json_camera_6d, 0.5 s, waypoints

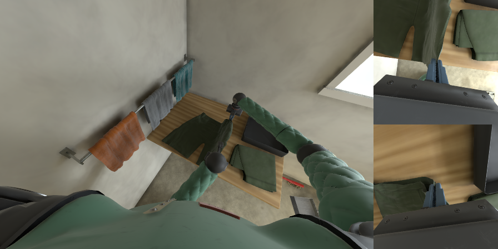R 371 -52 1042, 0 62 79, 85 41 -33, 4. L 171 207 727, 22 22 95, 84 46 -30, 3. Base. Head 6 52. Camera 1686, 0 -61 -79
{"right": {"position": [0.371, -0.052, 1.042], "rotation": [0.527, -0.671, 0.521, 0.850, 0.413, -0.327], "gripper": 0.004}, "left": {"position": [0.171, 0.207, 0.727], "rotation": [0.499, -0.863, 0.083, 0.837, 0.455, -0.304], "gripper": 0.003}, "base": [0.000, 0.000, 0.000], "head": [0.098, 0.902]}

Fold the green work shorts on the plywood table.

{"right": {"position": [0.443, -0.028, 1.021], "rotation": [0.533, -0.668, 0.519, 0.846, 0.418, -0.330], "gripper": 0.000}, "left": {"position": [0.210, 0.218, 0.718], "rotation": [0.559, -0.828, 0.053, 0.786, 0.509, -0.350], "gripper": 0.006}, "base": [-0.003, 0.004, 0.082], "head": [0.098, 0.902]}
